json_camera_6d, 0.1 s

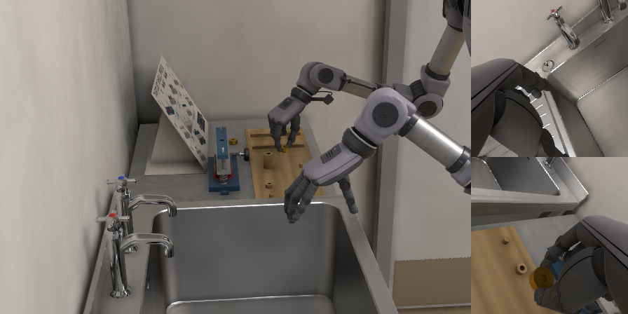R 138 -34 2073, -6 91 40, -83 18 -53, 12, tips 14 28 124, 22 65 126, 5 45 63, -12 43 56, -28 40 51. L 162 97 1342, 3 92 40, 100 -4 3, 96, tips 15 12 123, 26 -105 124, 5 -106 125, -16 -106 122, -40 -102 103. Base. Camera 923, -3 -92 -40
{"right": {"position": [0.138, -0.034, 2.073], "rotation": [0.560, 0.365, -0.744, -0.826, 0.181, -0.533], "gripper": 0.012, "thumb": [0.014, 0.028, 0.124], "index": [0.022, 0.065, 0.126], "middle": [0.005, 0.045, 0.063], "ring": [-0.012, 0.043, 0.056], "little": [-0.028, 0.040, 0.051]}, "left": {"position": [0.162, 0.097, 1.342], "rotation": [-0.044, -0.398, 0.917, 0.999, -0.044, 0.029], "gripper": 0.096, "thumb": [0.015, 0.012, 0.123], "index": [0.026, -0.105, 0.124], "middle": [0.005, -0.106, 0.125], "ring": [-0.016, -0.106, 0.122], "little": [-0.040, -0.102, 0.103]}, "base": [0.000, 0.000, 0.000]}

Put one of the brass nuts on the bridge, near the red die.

{"right": {"position": [0.101, -0.060, 2.089], "rotation": [0.494, 0.366, -0.789, -0.869, 0.184, -0.459], "gripper": 0.000, "thumb": [0.016, 0.040, 0.121], "index": [0.021, 0.052, 0.122], "middle": [0.005, 0.045, 0.063], "ring": [-0.012, 0.043, 0.056], "little": [-0.028, 0.040, 0.051]}, "left": {"position": [0.162, 0.097, 1.342], "rotation": [-0.044, -0.397, 0.917, 0.999, -0.044, 0.029], "gripper": 0.096, "thumb": [0.015, 0.012, 0.123], "index": [0.026, -0.105, 0.124], "middle": [0.005, -0.106, 0.125], "ring": [-0.016, -0.106, 0.122], "little": [-0.040, -0.102, 0.103]}, "base": [0.000, 0.000, 0.000]}
